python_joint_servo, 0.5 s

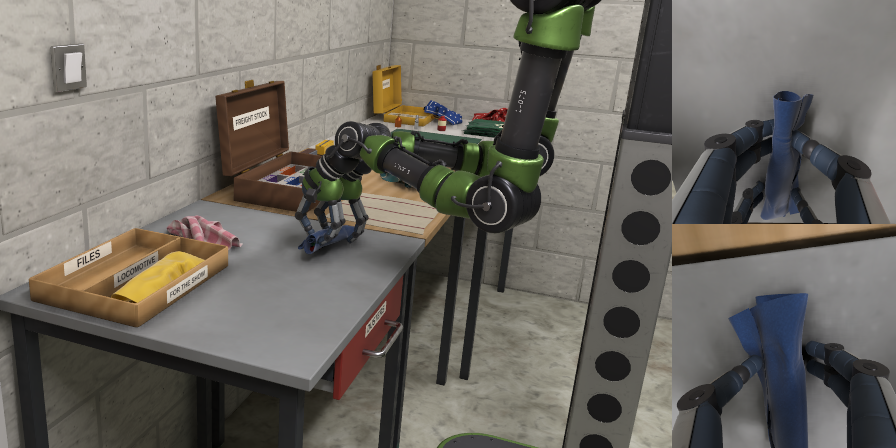R joints -26 2 96 -19 -61 -150, 510 -47 818, 1 0 -100, -100 1 -1, 47, tips 0 -33 145, 12 32 146, -12 32 146. L joints -21 -1 104 -15 -64 -158, 510 85 851, 3 0 -100, 100 -1 3, 9, tips 0 14 143, 12 -11 146, -12 -13 146. Torso joints 663. Base. Camera -34 1423 1381, 33 -88 -33, -93 -37 5
right.servo_j([-0.456, 0.034, 1.671, -0.339, -1.070, -2.610])
right.gripper.move(0.047)
right.move_thumb(0.000, -0.033, 0.145)
right.move_index(0.012, 0.032, 0.146)
right.move_middle(-0.012, 0.032, 0.146)
left.servo_j([-0.368, -0.011, 1.817, -0.261, -1.121, -2.756])
left.gripper.move(0.009)
left.move_thumb(0.000, 0.014, 0.143)
left.move_index(0.012, -0.011, 0.146)
left.move_middle(-0.012, -0.013, 0.146)
torso.move(0.663)
base.move(0.000, 0.000, 0.000)

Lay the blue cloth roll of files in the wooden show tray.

right.servo_j([-0.455, 0.034, 1.672, -0.336, -1.069, -2.612])
right.gripper.move(0.030)
right.move_thumb(0.000, -0.023, 0.145)
right.move_index(0.012, 0.023, 0.146)
right.move_middle(-0.012, 0.023, 0.146)
left.gripper.move(0.000)
left.move_thumb(0.000, 0.006, 0.141)
left.move_index(0.012, -0.005, 0.143)
left.move_middle(-0.012, -0.006, 0.144)
